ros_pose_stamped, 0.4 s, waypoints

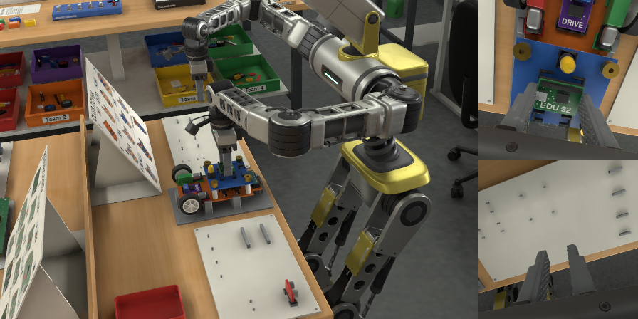R 378 -342 151, 0 0 -100, -19 -98 0, 23. L 406 -11 98, 0 0 -100, -12 -99 0, 49. Base. Camera 769 1293 948, -25 -81 -53, -95 32 -5
right_pose: {position: {x: 0.3779, y: -0.3423, z: 0.1511}, orientation: {x: 0.996, y: -0.093, z: 0.002, w: 0.002}}
right_gripper: {position: 0.0228}
left_pose: {position: {x: 0.4056, y: -0.0108, z: 0.0979}, orientation: {x: -0.998, y: 0.059, z: 0.000, w: 0.001}}
left_gripper: {position: 0.0492}
base: {forward: 0.0000, left: 0.0000, turn_left: 0.000}

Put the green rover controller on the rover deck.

right_pose: {position: {x: 0.3779, y: -0.3422, z: 0.1512}, orientation: {x: 0.996, y: -0.093, z: 0.001, w: 0.001}}
left_pose: {position: {x: 0.4054, y: -0.0118, z: 0.0924}, orientation: {x: -0.999, y: 0.053, z: 0.000, w: 0.000}}
left_gripper: {position: 0.0392}
base: {forward: -0.0001, left: -0.0001, turn_left: -0.001}
